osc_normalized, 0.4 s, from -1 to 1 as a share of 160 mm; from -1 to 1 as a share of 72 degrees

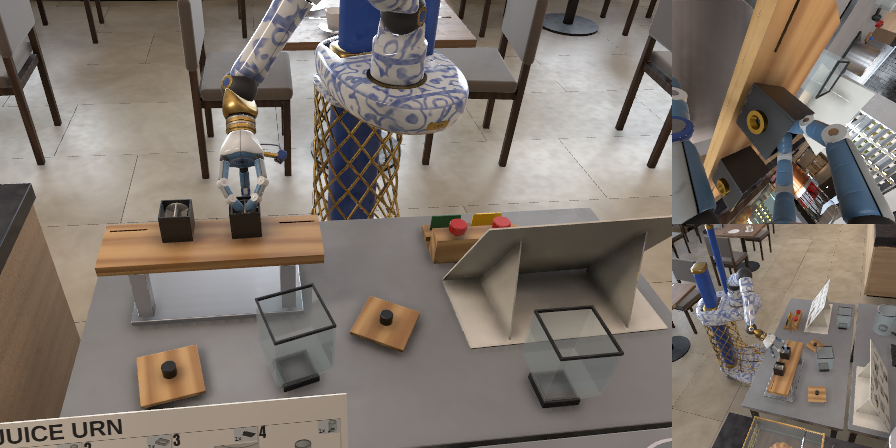R 426 -516 203, 77 -21 -60, 58 -18 80, 73, tips 0 -110 130, 10 7 145, -9 7 145. Base. Camera 1341 -729 891, -72 32 -62, 38 92 3

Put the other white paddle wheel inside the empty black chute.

[0.000, 0.000, 0.000, 0.000, 0.000, 0.000, -0.18, 0.000, 0.000, 0.000, 0.028, 0.004, -0.003, -0.036, -0.001, -0.001, 0.000, 0.000, 0.000]
